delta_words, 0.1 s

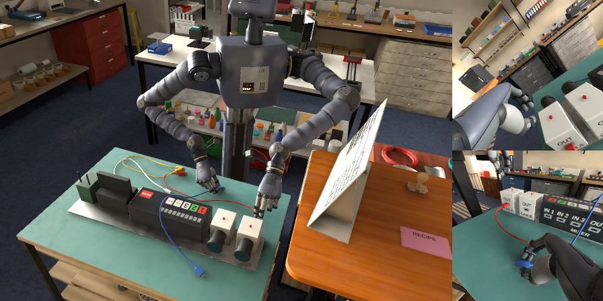R -1 958 990, 54 84 -7, -12 0 -99, 16, tips 15 31 125, 25 62 125, 8 63 126, -10 42 56, -22 41 51. L 147 808 720, -11 94 -33, 29 35 89, 15, tips 15 -32 124, 23 -62 126, 6 -62 125, -9 -40 66, -21 -39 60. Base. Camera 979, 2 60 80, 100 -4 0

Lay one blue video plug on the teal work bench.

R right 0 open 14t500492499i500506500m500508499r500499506l500498505 L right 0 open 1t500500500i500500500m500500500r500500500l500500500 B500500500
